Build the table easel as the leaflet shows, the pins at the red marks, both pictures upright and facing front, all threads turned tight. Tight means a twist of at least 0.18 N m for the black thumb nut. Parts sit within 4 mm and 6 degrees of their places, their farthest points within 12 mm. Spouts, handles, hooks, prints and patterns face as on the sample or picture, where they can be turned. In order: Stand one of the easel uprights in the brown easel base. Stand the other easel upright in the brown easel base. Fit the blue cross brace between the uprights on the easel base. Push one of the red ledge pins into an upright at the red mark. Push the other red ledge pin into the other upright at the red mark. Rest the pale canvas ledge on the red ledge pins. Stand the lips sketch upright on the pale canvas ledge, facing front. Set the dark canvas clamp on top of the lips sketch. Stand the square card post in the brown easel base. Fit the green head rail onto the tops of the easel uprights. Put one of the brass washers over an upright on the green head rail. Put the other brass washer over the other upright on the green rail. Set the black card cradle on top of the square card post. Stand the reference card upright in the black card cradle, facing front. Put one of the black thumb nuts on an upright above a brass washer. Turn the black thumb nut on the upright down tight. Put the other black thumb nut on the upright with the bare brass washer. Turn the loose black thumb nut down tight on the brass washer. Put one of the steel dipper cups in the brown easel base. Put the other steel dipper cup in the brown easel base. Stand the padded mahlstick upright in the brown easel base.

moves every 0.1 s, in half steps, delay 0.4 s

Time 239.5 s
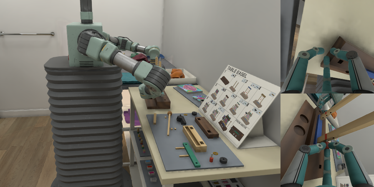C520 R533619601536528589586453480007t500488645i510506646m490505646e519569487 L528632675501600490590495457019t500518646i516491647m487490646e466565714

Rt501520488 Lm495502501
Rt501520488
Rt501520488 Lm494503501
Rt501520488 Lm494503501
Rt501520488 Lm493503502
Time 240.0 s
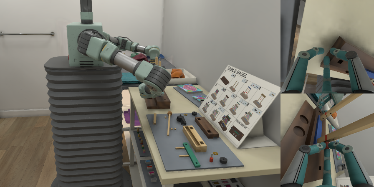C520 R533619602536528589586453480007t500488645i510506646m490505646e520569488 L528632675501600490590495457019t500517647i516491647m487490646e466565714

Rt501520488
R495498508t501520488 Lm492503502
R496496512t501520488 Lt500501500
R495496515t501520488 Lm492504502
R495496518t501520488
Rt501520488 Lm491504502
R496498512t501519488m523486483
Rt501519489
Rt501519489
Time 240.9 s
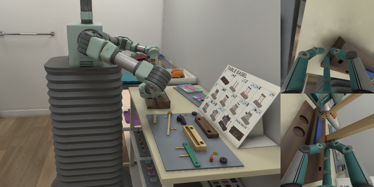C520 R533619603536528589586453480007t500488645i510506646m490505646e520569489 L528632676501600490590495457019t500518647i516491647m486490646e466565714

Lm490505502
hold
hold
R496498500 Lm489506501
R497498495500500500500
